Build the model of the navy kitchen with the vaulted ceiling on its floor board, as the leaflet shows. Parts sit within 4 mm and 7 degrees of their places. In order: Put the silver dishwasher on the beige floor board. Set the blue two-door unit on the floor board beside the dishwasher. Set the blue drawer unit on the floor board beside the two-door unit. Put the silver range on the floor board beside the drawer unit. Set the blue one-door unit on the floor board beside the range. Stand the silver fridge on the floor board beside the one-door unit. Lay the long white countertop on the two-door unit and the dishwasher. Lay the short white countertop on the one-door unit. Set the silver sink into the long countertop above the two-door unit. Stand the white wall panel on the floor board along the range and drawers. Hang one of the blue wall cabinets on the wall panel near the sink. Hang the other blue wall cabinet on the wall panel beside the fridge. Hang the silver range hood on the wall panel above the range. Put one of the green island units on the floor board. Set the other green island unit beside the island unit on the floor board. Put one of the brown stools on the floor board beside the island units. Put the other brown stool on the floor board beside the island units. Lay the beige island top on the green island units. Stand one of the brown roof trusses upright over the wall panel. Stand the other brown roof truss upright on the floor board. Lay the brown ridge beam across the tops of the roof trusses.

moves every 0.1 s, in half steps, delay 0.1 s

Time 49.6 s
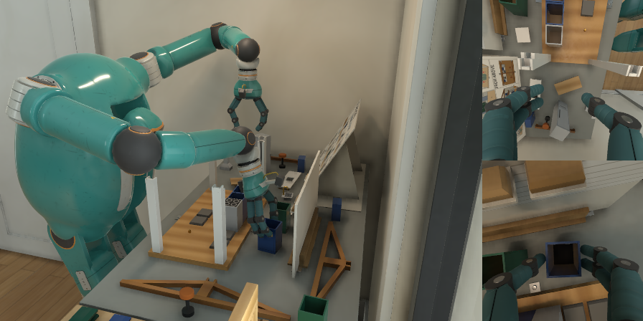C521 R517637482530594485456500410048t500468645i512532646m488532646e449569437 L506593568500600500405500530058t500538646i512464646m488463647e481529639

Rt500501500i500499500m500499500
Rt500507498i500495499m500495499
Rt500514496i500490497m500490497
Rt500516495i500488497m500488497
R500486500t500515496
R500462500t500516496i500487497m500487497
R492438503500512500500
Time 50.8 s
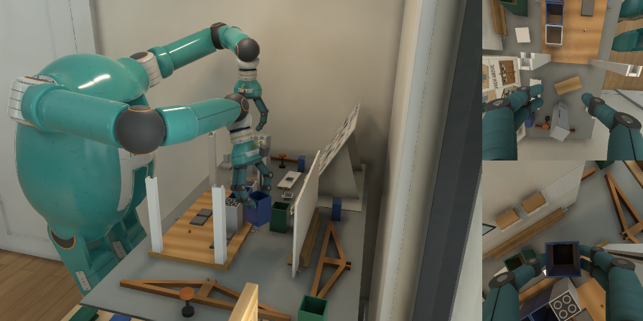C521 R507615485520594473418501442043t500470645i512530646m488530646e453558439 L506593568500600500405500530058t500538646i512464646m488463647e481529639

R448466515500574500500e516440526
R450476515500574500500e512436525
R450490515502576502500e508446525
R450508513502576502500e506470519
R459536510500564500500
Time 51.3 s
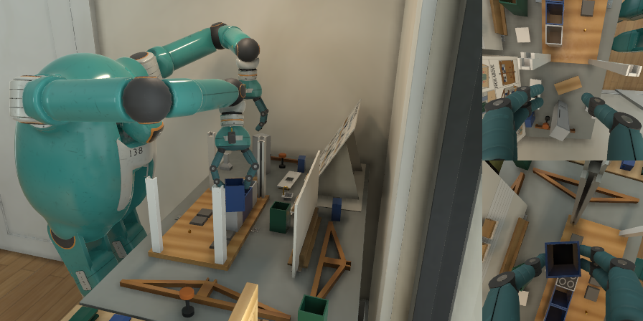C521 R492611489498594466400501509043t500470645i512530646m488530646e455544445 L506592568501600500405501530058t500538646i512464646m488463647e481529639

R471570507500544500500
R484578502500524500500
R494566501
R500542500500502500500
R500522500
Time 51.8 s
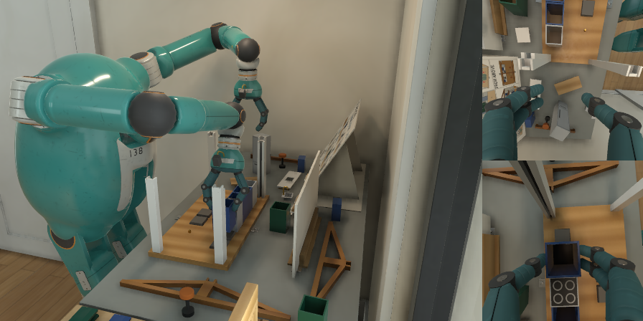C521 R488627490490594467405501531043t500470645i512530646m488530646e456554446 L506593568500600500405500530058t500538646i512464646m488463647e481529639

hold
R500502500
hold
hold
R500500500
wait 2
R503508508
R507514515
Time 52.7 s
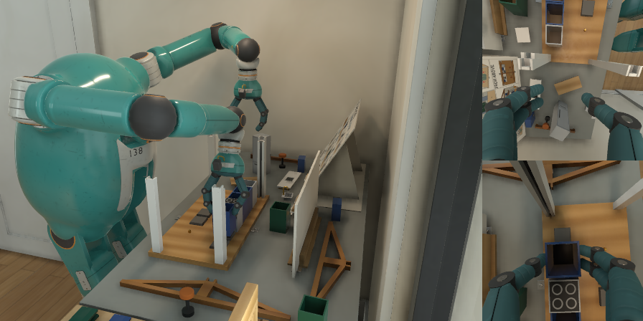C521 R488628490490594467405501530043t500470645i512530646m488530646e457555447 L506593568500600500405500530058t500538646i512464646m488463647e481529639

R505514513
R504512504
R502512500
R500512500
R500510500
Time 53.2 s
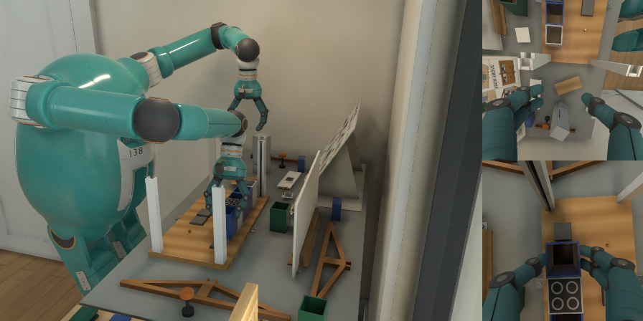C521 R489632492490594467405500530043t500470645i512530646m488530646e458557449 L506593568500600500405500530058t500538646i512464646m488463647e481529639

R500510500
hold
hold
Rt500512497i500490498m500490498 L510508519500486500500t500502500i500497500m500498500
R500502500t500504499i500497499m500497499 L524514543500470500500
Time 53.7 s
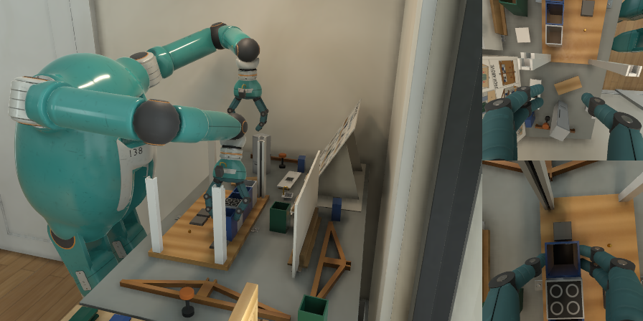C521 R489633492490594467405500530043t500470645i512530646m488530646e458558449 L507593568500600500404501529058t500538646i512464646m488463647e481529640

R500500500t500499500i500501500m500501500 L538518568500452500500
R500496500t500498500i500502500m500502500 L548518587500438500500
R500476500t500497500i500503500m500503500 L553520598500430500500
R500450500t500496500i500504500m500504500 L554520602500428498500e462502536
R500424500t500495500i500505500m500505500 L549518595500432498500e471500525
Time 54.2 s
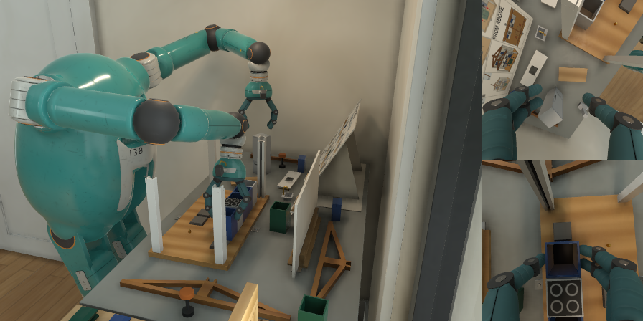C521 R489630492490594468405500530049t500467645i512533646m488533646e457555449 L518598590500600500403500476061t500539646i512461646m488461647e472531650

R498408498 L544518583500440500500e480504518
R490400483502500500500e484432476 L532528561502458500500
R479396468504500500500e470414459 L521528536502474498500
R463406450508500499500e454424439 L508520517
R452416437510500497500 L502506504500496500500
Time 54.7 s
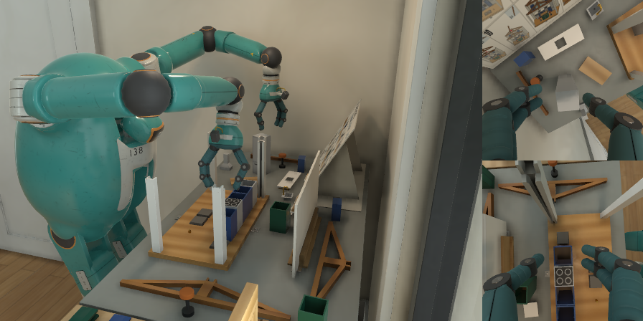C521 R486604487491595470405500530057t500463645i512537646m488537646e451536439 L527605607500600500421500439061t500539646i512461646m488461647e469533653

R445432424512500497500
R440452416512500499500
R437474409512502497500
R435490407514502497500
R431502405514500497500 L500500500
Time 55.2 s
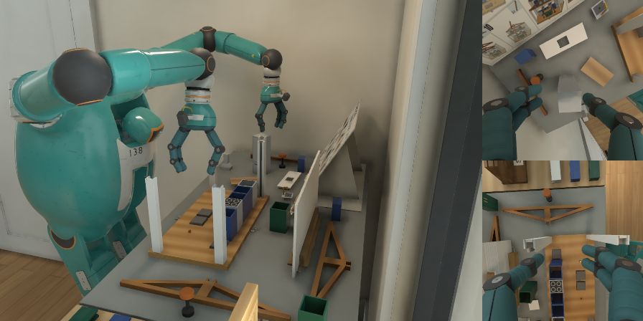C521 R470591466495598481405501531057t500463645i512537646m488537646e424531414 L528605607500600500421500438061t500539646i512461646m488461647e469533653

R431508405514500497500
R431512405515500495500
R433514405515500495500
R440512414512500497500
R449514427510500497500
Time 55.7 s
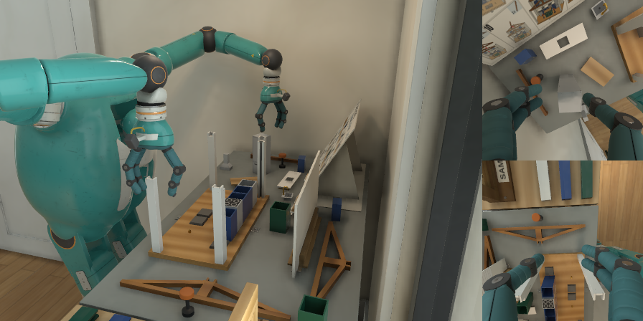C521 R451593441499600495405500530057t500463645i512537646m488537646e386532402 L528605607500600500421500438061t500539646i512461646m488461647e469533653

R463520448506500499500
R477524468504500500500
R489516485502500500500
R497506494
hold
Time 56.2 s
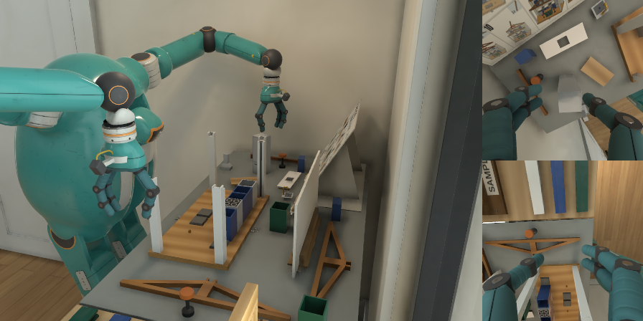C521 R444598431500600501405500530057t500463645i512537646m488537646e374531403 L528605607500600500421500438061t500539646i512461646m488461647e469533653

hold
L486500503500494500500
L471500507500486500500
L467500509500484500500
L471500509500486500500
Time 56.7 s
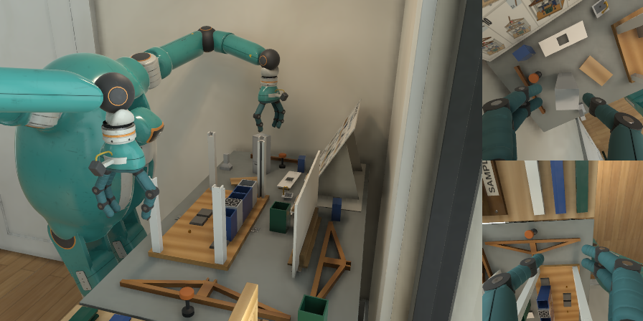C521 R444598431500600500405500530057t500463645i512537646m488537646e375531403 L524605608501600500426501433061t500539646i512461646m488461647e466532656

L481500506500492500500
L492500501500496500500
L498500500
hold
hold
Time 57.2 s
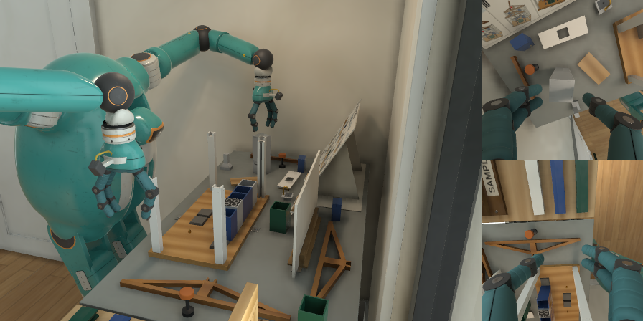C521 R444598431500600500405500530057t500463645i512537646m488537646e375531403 L520605609501600500429501429061t500539646i512461646m488461647e464532657

L496518504
L493538507
L493546505
L498544504
L500536500
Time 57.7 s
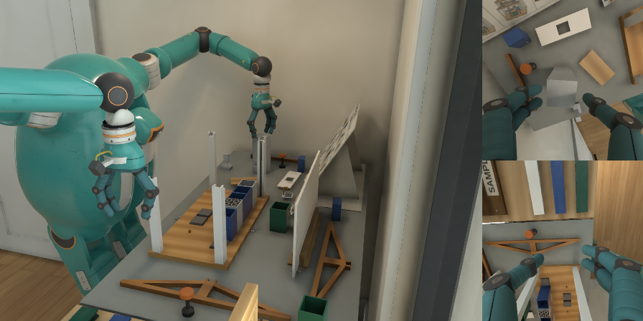C521 R444598431500600500405500530057t500463645i512537646m488537646e375531403 L519613611501600500429501429061t500540646i512461646m488461647e464534657

L500526500
L498514500
L498506500498500500500
hold
hold
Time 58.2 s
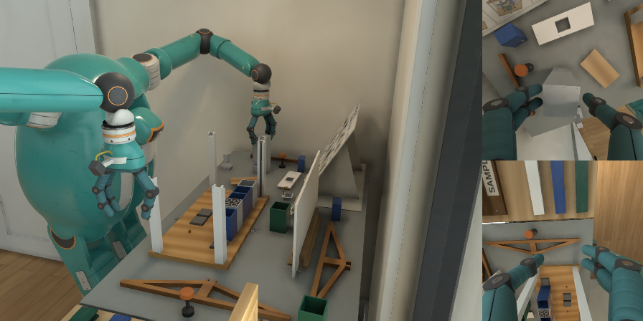C521 R444598431500600500405500530057t500463645i512537646m488537646e375531403 L519617611501600500429500429061t500540646i512461646m488461647e464535657

Lt500496500i500504500m500504500
Lt500489500i500512500m500512500
Lt500495499i500503500m500504499
Lt500498500i500502500m500502500
Lt500499500i500501500m500501500
Lt500492499i500506499m500507499
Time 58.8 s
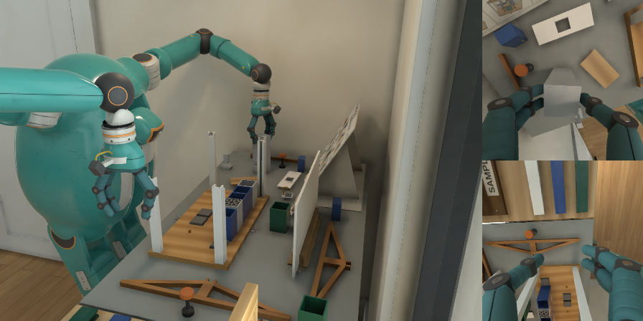C521 R444598431500600500405500530057t500463645i512537646m488537646e375531403 L519617611501600500429500429050t500533645i512467646m488467647e464535657

Lt500486497i500511498m500512498
Lt500483495i500513497m500514497
L500496500
L500474500t500484496i500513498m500514497
L502446500
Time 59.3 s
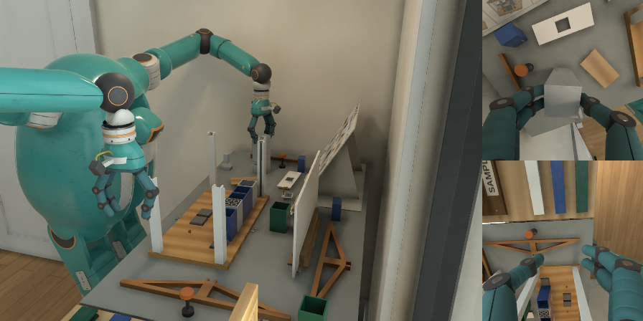C521 R444598431500600500405500530057t500463645i512537646m488537646e375531403 L519615611501600499429500429043t500529645i512470646m488470646e464534657

L502418500
L500396498502502500500
L497384486502504500500
L493384467500508500500
L486396442500514500500e520472478
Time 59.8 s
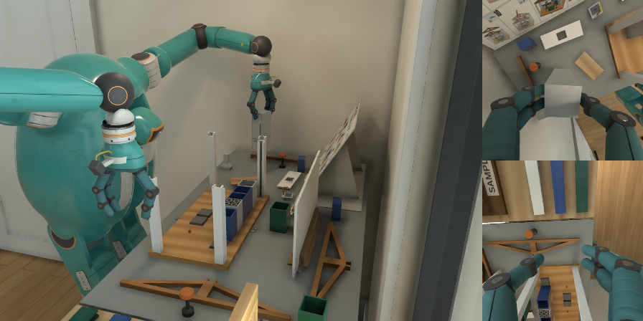C521 R444598431500600500405500530057t500463645i512537646m488537646e375531403 L518588607501600499427501432043t500530645i512470647m488470646e462529657

L481408424502518500500
L479418409502520500500
L476426401500522502500
L474434397500524502500
L474442393500526500500
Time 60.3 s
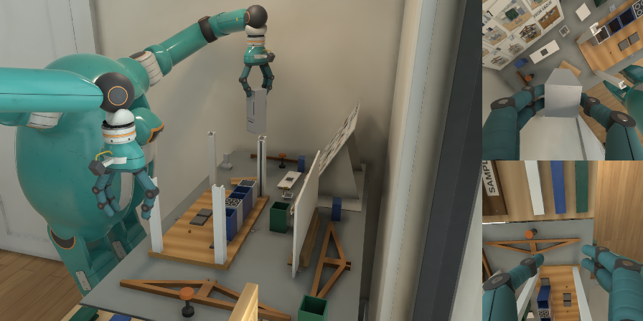C521 R444598431500600500405500530057t500463645i512537646m488537646e375531403 L512566583501600500415501447043t500530645i512470647m488470646e473522645

L473454389500526500500e548468424
L471464385500526500500e544468418
L471480383500528500500t500485496i500512497m500512497e543474412
L470496380500530502500e541482408
L471512383500528502500
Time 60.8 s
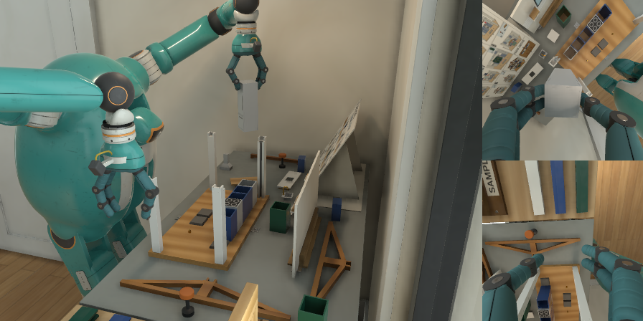C521 R444598431500600500405500530057t500463645i512537646m488537646e375531403 L504558551501600501404501471043t500530645i512470647m488470646e485515622

L472522381498528500500
L471530383498528500500
R500500500 L471536387498526500500e522506398
L469542386498526500500e514510395
L471544387500526500500e508516394
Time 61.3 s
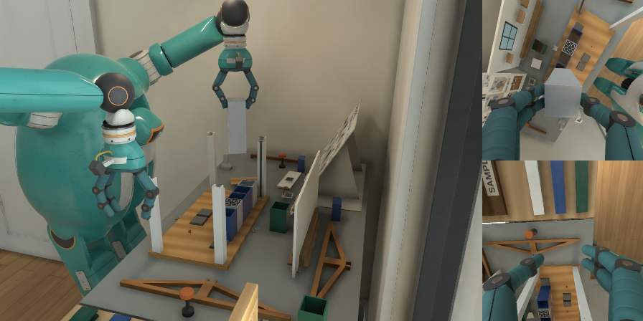C521 R444598431500600500405500530057t500463645i512537646m488537646e375531403 L495567519500600500400501496043t500530645i512470646m488470646e492517594

L473546389500526500500e502522394
L473552389498526500500e498528393
L473554391498526500500
L474558397498526500500
L475568405498522500500
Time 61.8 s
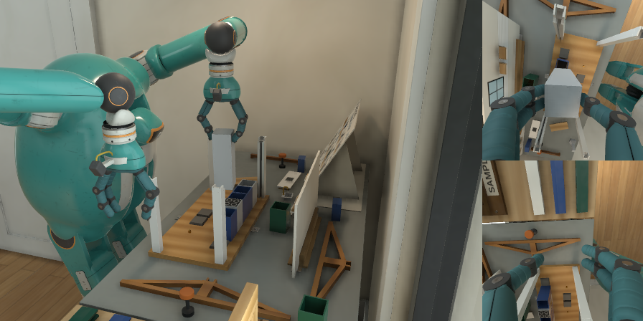C521 R444598431500600500405500530057t500463645i512537646m488537646e375531403 L488582489500600501402500521043t500530645i512470646m488470646e490525564

L480580418498518498500
L487590446498512498500
L494592475498506500500
L500576496
L500554502
